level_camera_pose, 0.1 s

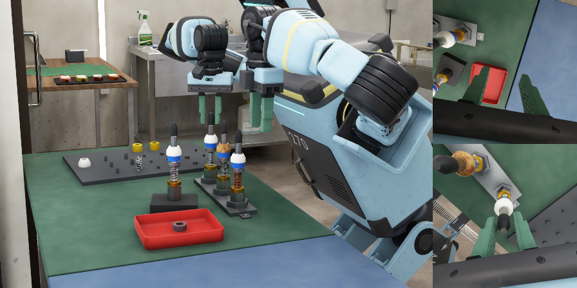R -13 347 1575, 0 100 0, -99 0 13, 27. L 96 289 1268, 0 100 -1, 34 -1 -94, 46. Base. Camera 531, 0 25 97, 100 -1 0
R497587644500600500401500513027 L524572567500600499534499406046 B500500500

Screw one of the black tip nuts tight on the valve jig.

R497587644501600500406501465027
